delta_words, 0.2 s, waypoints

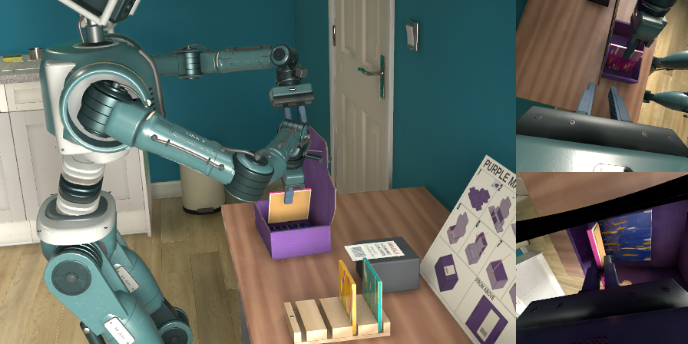R 44 656 1724, -8 91 40, 17 40 -90, 9. L 82 524 1879, 12 86 -49, -98 3 -20, 26. Base. Camera 1520, -2 32 95, 100 5 0

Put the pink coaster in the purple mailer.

R right 1 down 10 near 10 tipaway 0 close 1 L right 0
